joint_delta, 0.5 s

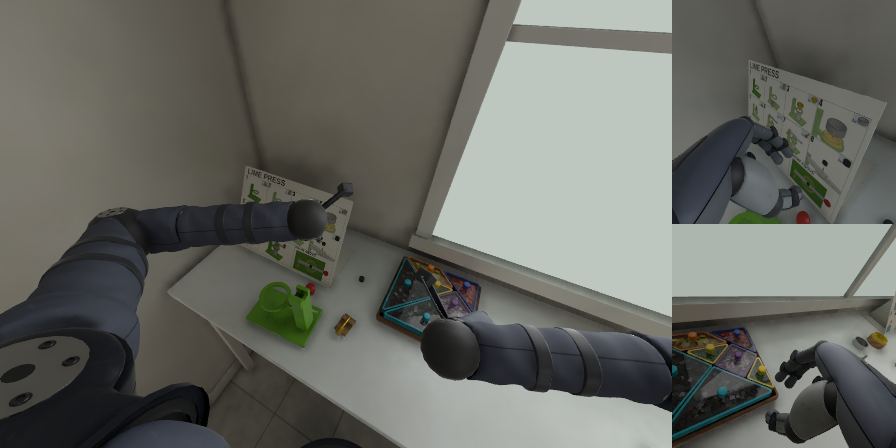R joints 74 27 -103 128 34 -115 158, 429 -107 1071, 28 13 -95, 59 -80 7, 34, tips 15 22 124, 24 71 125, 6 72 126, -10 40 66, -21 39 59. L joints 61 53 -73 122 29 -102 126, 527 266 1119, 30 -11 -95, -49 -87 -5, 34, tips 15 -22 125, 24 -71 126, 6 -71 125, -10 -40 66, -22 -39 60. Torso joints 880. Base. Camera 126 32 1596, 66 28 -70, 39 -92 0

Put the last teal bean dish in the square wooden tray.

done
